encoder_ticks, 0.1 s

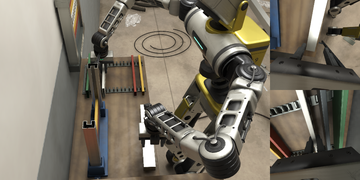R joints 89 60 -123 94 -97 60 -42, 416 -371 794, -2 -9 -100, 98 -20 -1, 12. L joints 93 50 -119 126 79 -61 153, 321 161 856, -3 -12 -99, -97 23 0, 61. Torso joints 423. Base. Camera 548 744 1790, -18 -67 -72, -97 26 0
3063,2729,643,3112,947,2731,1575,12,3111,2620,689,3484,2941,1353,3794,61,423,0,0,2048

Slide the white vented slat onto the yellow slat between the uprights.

3109,2757,658,3159,952,2785,1582,0,3111,2621,689,3485,2941,1353,3794,61,424,0,0,2048
